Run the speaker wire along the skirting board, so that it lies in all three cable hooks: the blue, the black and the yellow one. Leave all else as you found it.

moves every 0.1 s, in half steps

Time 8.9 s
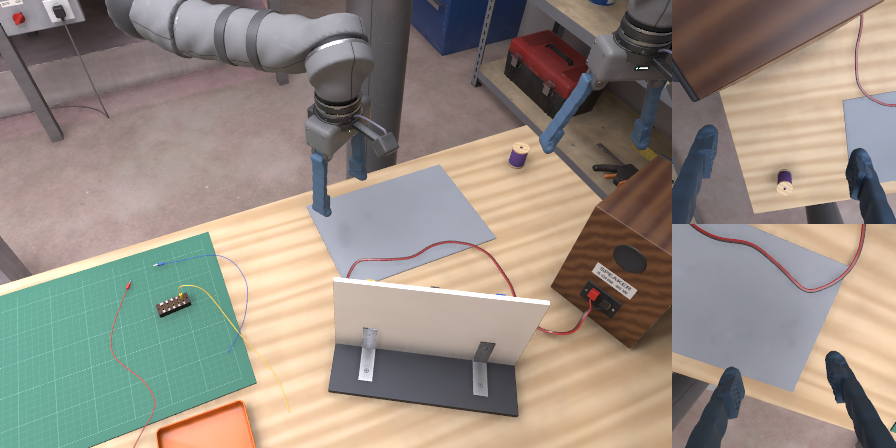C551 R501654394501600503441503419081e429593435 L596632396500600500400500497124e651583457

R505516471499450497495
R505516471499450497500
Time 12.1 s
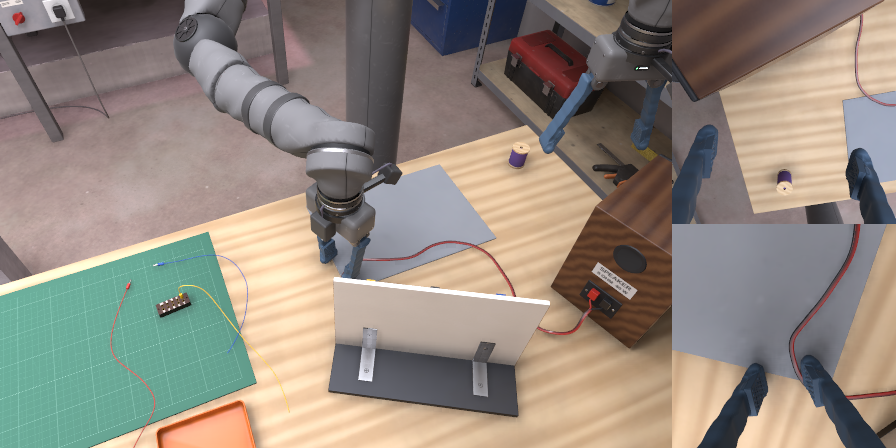C551 R500675374499600504569504428034e447612436 L596632396500600500400500497124e651583457

R488504569501536503492
R503504579504538502500
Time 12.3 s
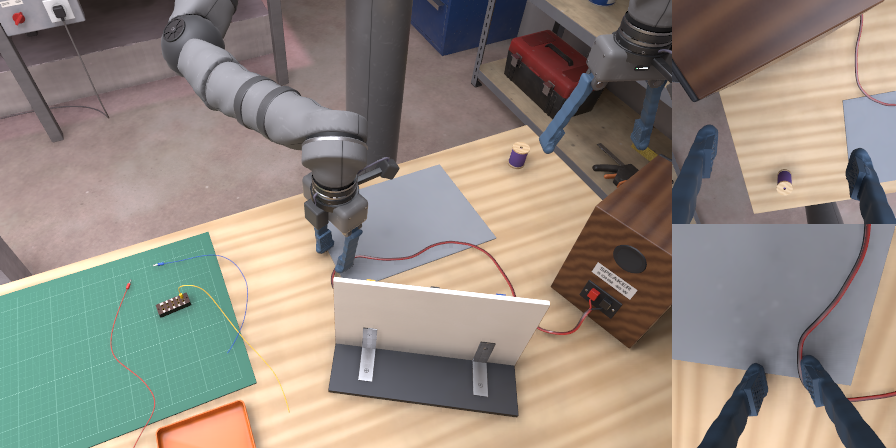C551 R498675379498600503562504421028e442613438 L596632396500600500400500497124e651583457

R513502585504538502494
R523504588504538502500
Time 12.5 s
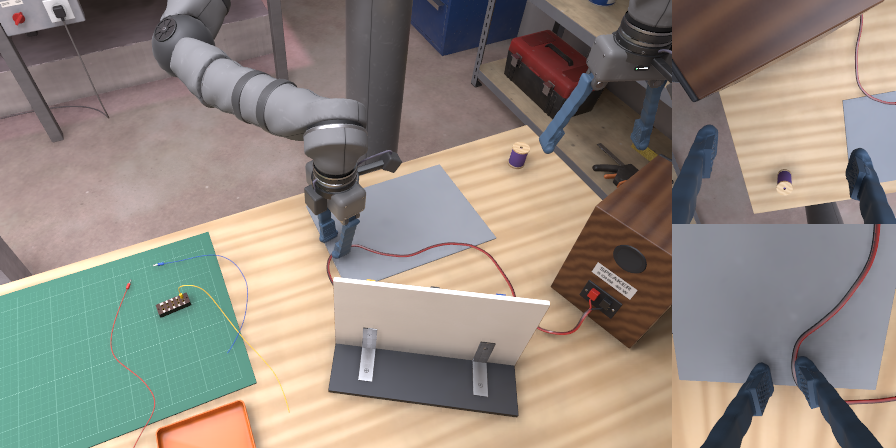C551 R499675386498600504552504415022e438614439 L596632396500600500400500497124e651583457

R528504588502536501500
R530502587502526501500
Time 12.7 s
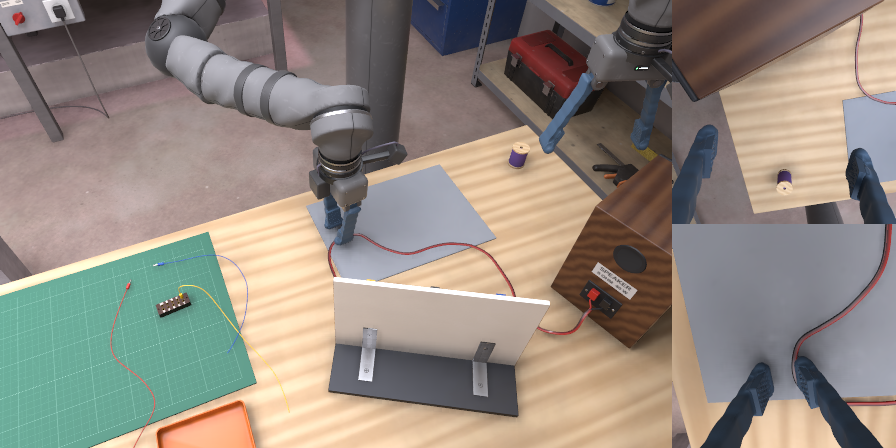C551 R501675393498600504543504410022e435614440 L596632396500600500400500497124e651583457

R529502586
R525504580
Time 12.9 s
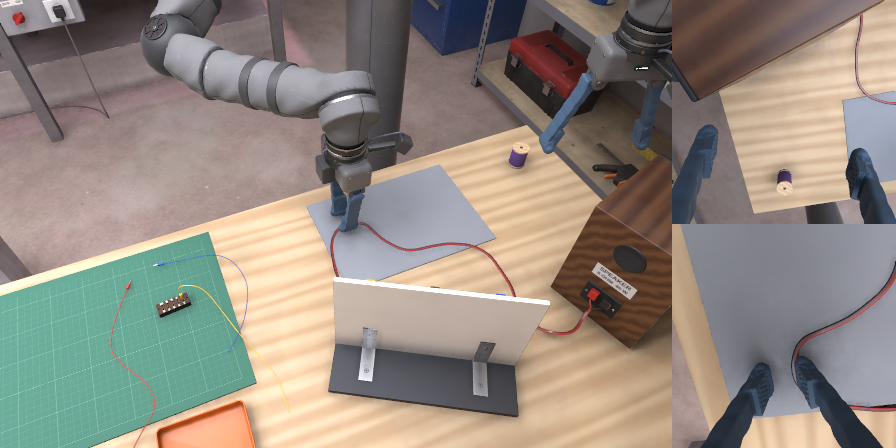C551 R503675400498600503538504407022e433614441 L596632396500600500400500497124e651583457

R521502570
R514502551
